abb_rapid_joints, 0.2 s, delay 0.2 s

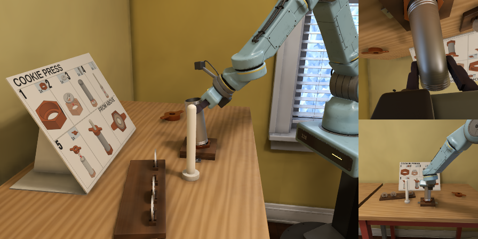R joints -21 33 -5 104 -83 37 -78, 655 80 986, 61 -38 -70, 53 85 -1, 49. Torso joints 502. Base. Camera 918 922 1256, -23 -92 -33, -97 24 0
MoveAbsJ [-21.0,33.3,-4.5,104.0,-83.5,37.5,-78.3], vmax, fine, tool0;
g_MoveTo 49.4;
Set_torso [502.0];
Set_base [0.0,0.0,0.0];

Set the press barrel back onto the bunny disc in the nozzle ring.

MoveAbsJ [-27.8,33.6,-10.2,108.8,-98.8,39.8,-61.2], vmax, fine, tool0;
g_MoveTo 39.9;
Set_base [0.1,0.1,0.0];
